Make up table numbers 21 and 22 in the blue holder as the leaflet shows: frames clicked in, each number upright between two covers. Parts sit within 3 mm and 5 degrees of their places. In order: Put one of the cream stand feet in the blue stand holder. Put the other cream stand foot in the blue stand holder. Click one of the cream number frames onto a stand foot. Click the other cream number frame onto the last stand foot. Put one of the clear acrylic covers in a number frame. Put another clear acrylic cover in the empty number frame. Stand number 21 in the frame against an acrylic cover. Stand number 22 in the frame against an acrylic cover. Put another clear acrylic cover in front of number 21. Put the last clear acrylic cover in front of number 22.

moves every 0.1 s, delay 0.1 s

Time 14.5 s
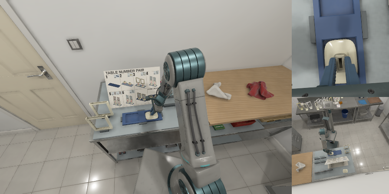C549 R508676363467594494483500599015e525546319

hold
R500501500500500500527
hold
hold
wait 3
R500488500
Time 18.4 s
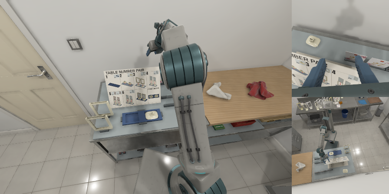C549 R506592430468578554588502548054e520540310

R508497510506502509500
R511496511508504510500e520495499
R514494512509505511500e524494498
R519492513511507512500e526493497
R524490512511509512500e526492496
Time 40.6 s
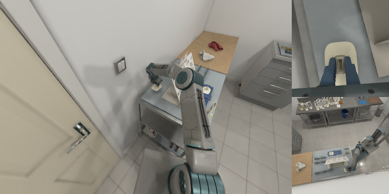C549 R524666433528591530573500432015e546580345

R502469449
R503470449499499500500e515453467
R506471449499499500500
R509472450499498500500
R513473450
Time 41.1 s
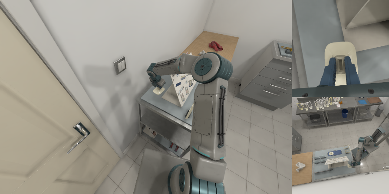C549 R526651408527591531575500434015e553555330

R517474450499499500500
R523475452499499500500
R528476455
R535479460499499500500
R541481467500498500500
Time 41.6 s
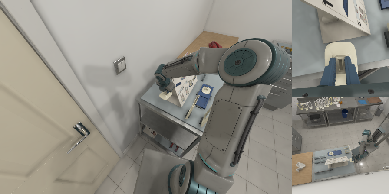C549 R536639385526592531577500436015e557536307

R547485479
R550488493499499499500
R550493511499499499500
R549496525e527510507
R547500534500498500500e531516517
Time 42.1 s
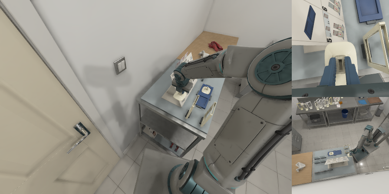C549 R560633381526592531578499438015e562529291

R545503538e531520523
R542507539500498500500
R542512538
R543517533501498499500
R545522528501498499500
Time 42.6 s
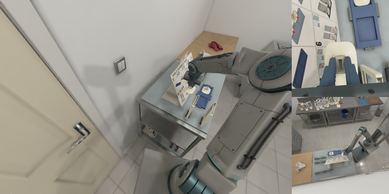C549 R580635398525592531580499440015e577539302

R545527518
R546532508500499500500
R544535497500498500500
R542537491
R536537487
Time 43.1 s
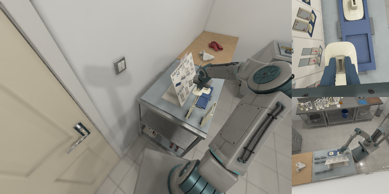C549 R605652405524592532582498442015e590552310

R530535487500499500500
R521528490
R513521493
R505511497
R501504499500499499500
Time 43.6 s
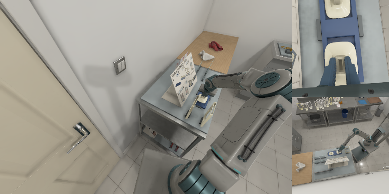C549 R616666400524592532582499443015e598559310

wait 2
R500499500
hold
R501500501
R505507505
R508515509
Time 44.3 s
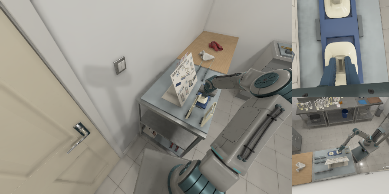C549 R617667400524592532583498444015e598559311

R508519509e509519509
R506518507e507516508
R503514503
R501511501
R500507500
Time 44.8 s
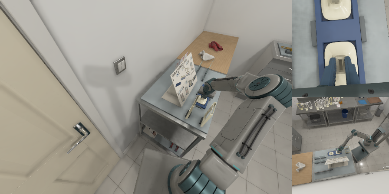C549 R620675403524592532583498444015e601566315

hold
hold
R500501500500500500527
hold
hold
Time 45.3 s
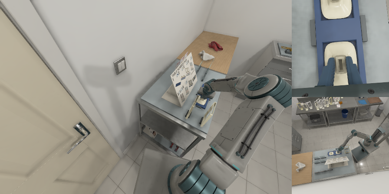C549 R620676403524591533583498444036e601567315

hold
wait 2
R500489500
R499477500
R492467500501497500500
R484465500501493500500
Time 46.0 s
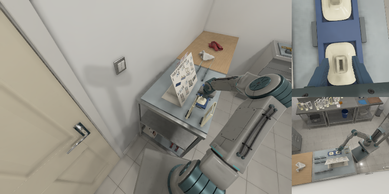C549 R619672403524591533583498444042e600565314

R474461500501489499500
R465459499501487499500
R457459496501486500500
R454463494501486500500
R451468491501486500500
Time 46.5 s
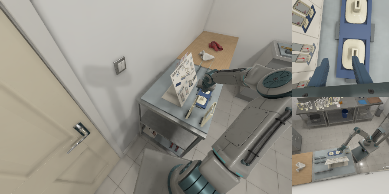C549 R608655403520591538591498458042e596553305

R449472488501486500500
R447476486502486500500
R447478486502486500500e487482482
R446479486501486500500
R446479486501486500500
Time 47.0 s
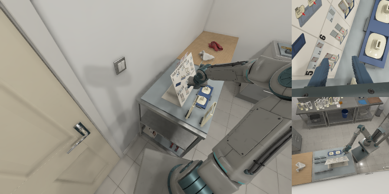C549 R580639397509589544599499483042e588541296

R445480487501486500500
R444481490501485501500
R443483494501485501500
R443484498502486501500
R441486501502486501500
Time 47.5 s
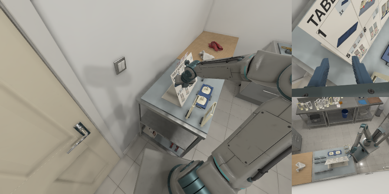C549 R552629391497588547600499508042e581535290

R441487503501486501500
R445489505501487501500
R450490506501488501500
R461492505501492500500
R474494503501495500500
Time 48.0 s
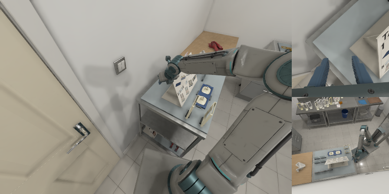C549 R524622393486587547595499530042e577536297

R487497502
hold
hold
hold
hold
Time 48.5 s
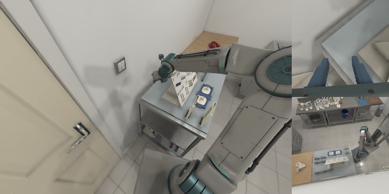C549 R517621393483586547594499534042e574536299

B499500497
B494500488
B488500474
B481501458
R502499499 B475501445
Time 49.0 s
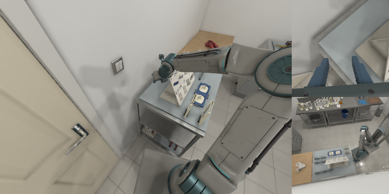C549 R517621393483587547594499534042e575536299

B470502435
B466502427
B463503420
R501500500 B461503418
B461503417
